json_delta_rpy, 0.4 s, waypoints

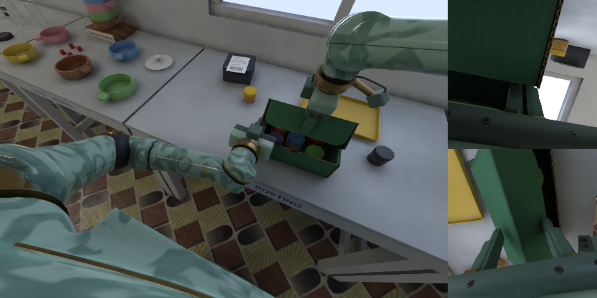R 560 -16 152, 19 1 -98, -98 -1 -19, 59. L 548 98 93, 98 1 -18, -1 100 1, 2. Base. Camera 157 32 499, 52 25 -82, 44 -90 0

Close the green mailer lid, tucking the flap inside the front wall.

{"right": {"position": {"x": 4.5, "y": -0.1, "z": -3.0}, "rotation": {"roll": -0.2, "pitch": -4.4, "yaw": -0.3}, "grip": 0.45}, "left": {"position": {"x": -0.8, "y": -0.2, "z": -0.4}, "rotation": {"roll": -0.1, "pitch": -0.2, "yaw": -0.1}, "grip": 0.03}}
